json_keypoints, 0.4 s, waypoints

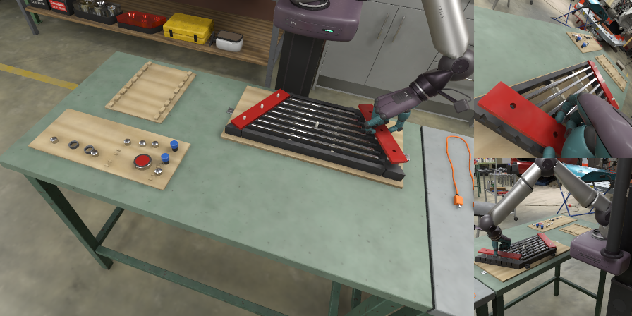R 470 307 924, -1 0 -100, 44 -90 0, 23, tips 17 20 106, 17 73 108, 6 45 62, -11 43 56, -22 42 51. Base. Camera 1173 93 1525, -61 -17 -77, -32 95 4
{"arm": {"points": [470.3, 306.8, 1044.5, 460.0, 326.4, 924.6, 479.1, 287.6, 924.4], "thumb": [16.7, 20.4, 106.5], "index": [16.9, 72.7, 107.7], "middle": [6.1, 44.6, 62.3], "ring": [-10.5, 42.5, 55.7], "little": [-21.9, 41.6, 50.7]}, "base": [0.0, 0.0, 0.000]}

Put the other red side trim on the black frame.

{"arm": {"points": [468.8, 306.9, 1033.2, 462.8, 319.9, 913.3, 475.2, 294.7, 913.2], "thumb": [17.2, 26.1, 105.2], "index": [17.8, 67.0, 105.9], "middle": [6.1, 44.5, 62.5], "ring": [-10.8, 42.8, 55.4], "little": [-21.4, 41.6, 50.7]}}
